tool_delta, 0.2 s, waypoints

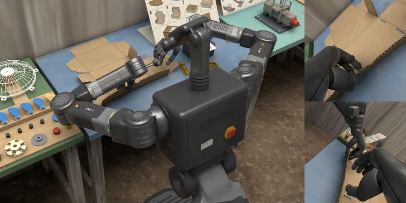R 90 1100 1390, -38 88 -28, -71 -47 -52, 36, tips 15 21 124, 21 73 125, 4 72 125, -12 73 122, -28 75 109. L -68 1157 1279, 0 100 1, 50 1 -87, 0, tips 19 -41 124, 28 -54 125, 5 -53 124, -13 -49 121, -27 -52 110. Base. Camera 1211, 2 69 72, 100 -3 0

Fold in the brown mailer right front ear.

R500500500500500500500t500500500i500500500m500499500r500500500l500500500 L501500510499500500500t500469484i491518491m500506497r501504498l500500500 B500500500
